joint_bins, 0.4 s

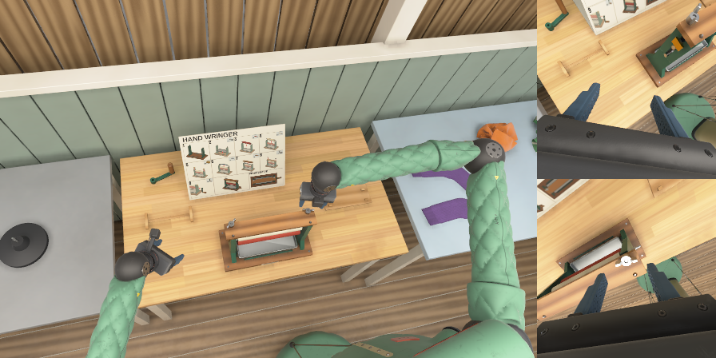R joints 99 27 -95 115 -83 86 106, 634 46 310, 0 0 -100, -32 -95 0, 62. L joints 93 97 -96 120 -76 57 -30, 602 542 275, 38 -42 -83, -74 -67 0, 78. Torso joints 687. Base. Camera 222 437 1462, 42 -21 -89, -27 -96 10

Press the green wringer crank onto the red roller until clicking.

133 128 129 127 133 130 127 143 128 128 128 128 128 128 128 181 128 128 128 128
